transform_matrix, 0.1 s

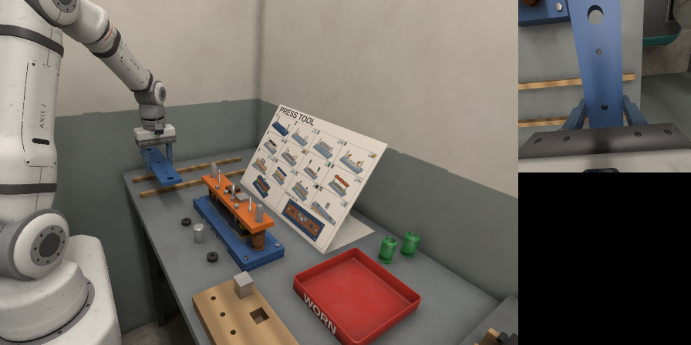R 371 349 91, 0 0 -100, -100 -1 0, 58. Base. Camera 187 -529 490, 48 76 -44, 85 -52 4
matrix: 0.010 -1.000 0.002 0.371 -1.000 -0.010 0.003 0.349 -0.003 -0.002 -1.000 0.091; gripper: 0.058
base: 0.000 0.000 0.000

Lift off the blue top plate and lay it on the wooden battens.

matrix: 0.010 -1.000 0.002 0.367 -1.000 -0.010 0.005 0.358 -0.005 -0.002 -1.000 0.057; gripper: 0.048
